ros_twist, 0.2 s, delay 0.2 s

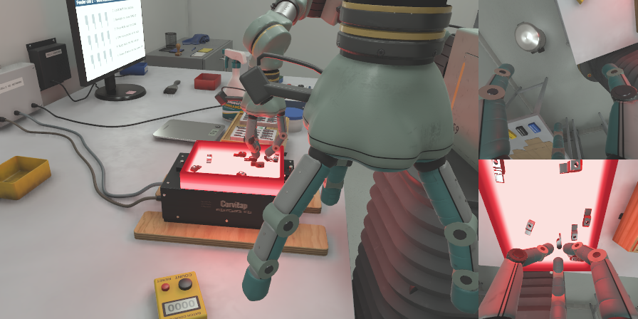R 459 -138 164, 0 0 -100, -54 -84 0, 18, tips 0 -17 147, 15 9 147, -15 8 147. L 399 390 326, 0 0 -100, 0 -100 0, 142, tips 0 82 147, 71 -41 147, -71 -41 147. Base. Camera 477 626 517, 4 -89 -45, -100 -5 2

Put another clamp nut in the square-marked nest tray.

right_twist: {linear: {x: -0.001, y: -0.003, z: -0.042}, angular: {x: 0.00, y: 0.00, z: 0.07}}
right_gripper: {position: 0.018}
right_thumb: {thumb_x: 0.000, thumb_y: 0.000, thumb_z: 0.000}
right_index: {index_x: 0.000, index_y: 0.000, index_z: 0.000}
right_middle: {middle_x: 0.000, middle_y: 0.000, middle_z: 0.000}
left_twist: {linear: {x: 0.000, y: 0.000, z: 0.000}, angular: {x: 0.00, y: 0.00, z: 0.00}}
left_gripper: {position: 0.142}
left_thumb: {thumb_x: 0.000, thumb_y: 0.000, thumb_z: 0.000}
left_index: {index_x: 0.000, index_y: 0.000, index_z: 0.000}
left_middle: {middle_x: 0.000, middle_y: 0.000, middle_z: 0.000}
cmd_vel: {linear: {x: 0.000, y: 0.000}, angular: {z: 0.00}}
